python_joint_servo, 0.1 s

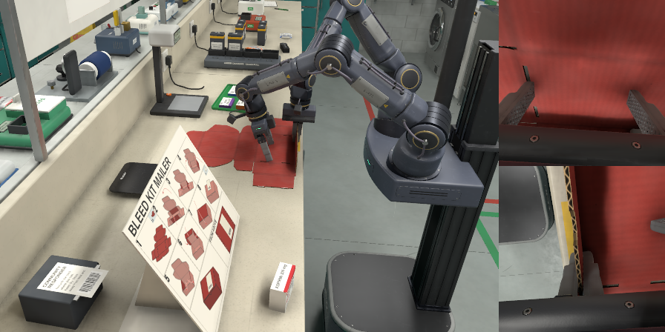R joints -15 43 12 106 -39 47 -34, 422 -41 18, 2 0 -100, 100 0 2, 3. L joints -16 61 -2 66 -11 78 24, 511 55 17, -34 0 -94, 1 -100 0, 110. Torso joints 531. Base. Camera 471 1431 744, 7 -86 -50, -100 -9 3
right.servo_j([-0.269, 0.758, 0.216, 1.843, -0.676, 0.816, -0.601])
right.gripper.move(0.003)
left.servo_j([-0.286, 1.070, -0.029, 1.146, -0.199, 1.366, 0.419])
left.gripper.move(0.110)
torso.move(0.531)
base.move(0.000, 0.000, 0.000)

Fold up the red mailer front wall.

right.servo_j([-0.264, 0.766, 0.219, 1.845, -0.666, 0.822, -0.605])
right.gripper.move(0.000)
left.servo_j([-0.323, 0.929, -0.041, 1.295, -0.233, 1.235, 0.438])
left.gripper.move(0.070)
torso.move(0.530)
